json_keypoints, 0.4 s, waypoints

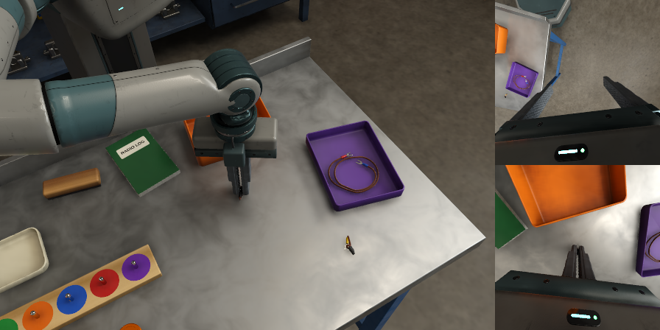R 588 -217 13, 0 0 -100, 82 57 0, 6. L 698 264 267, 0 0 -100, 0 100 0, 128. Base. Camera 893 -531 686, -39 43 -81, 78 62 -5
{"right": {"points": [587.8, -217.2, 133.5, 577.4, -224.7, 13.4, 598.4, -209.9, 13.5]}, "left": {"points": [698.5, 263.5, 387.0, 698.3, 337.5, 267.1, 698.2, 189.5, 267.0]}, "base": [0.0, 0.0, 0.000]}

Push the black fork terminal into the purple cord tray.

{"right": {"points": [616.3, -188.2, 186.0, 608.4, -194.0, 66.0, 625.0, -182.3, 66.1]}, "left": {"points": [698.2, 263.1, 387.4, 698.1, 337.2, 267.4, 698.1, 189.2, 267.3]}, "base": [-0.6, -0.6, 0.000]}
